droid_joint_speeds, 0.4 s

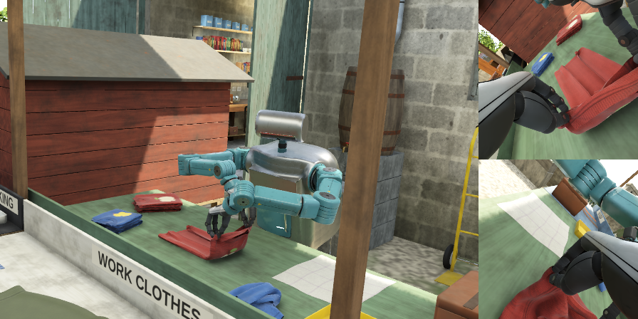R joints 104 11 -81 97 93 -55 -5, 445 131 121, 0 12 -99, -1 99 12, 0, tips 13 42 122, 17 54 125, 4 53 124. L joints 99 38 -75 78 116 -70 -51, 591 126 109, 0 -12 -99, -6 99 -12, 0, tips 17 -42 123, 23 -56 125, 4 -55 124. Torso joints 168. Base. Camera 1670 1322 718, -68 -70 -20, -72 69 6

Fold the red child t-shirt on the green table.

[-0.03, 0.32, 0.15, 0.24, 0.11, -0.03, -0.08, 1.00, 0.000, 0.000, 0.000, 0.000, 0.000, 0.000, 0.000, 0.000, 0.000, 0.13, -0.22, -0.03, -0.07, -0.10, -0.04, 0.21, 1.00, 0.000, 0.000, 0.000, 0.000, 0.000, 0.000, 0.000, 0.000, 0.000, 0.000, 0.000, 0.000, 0.000]
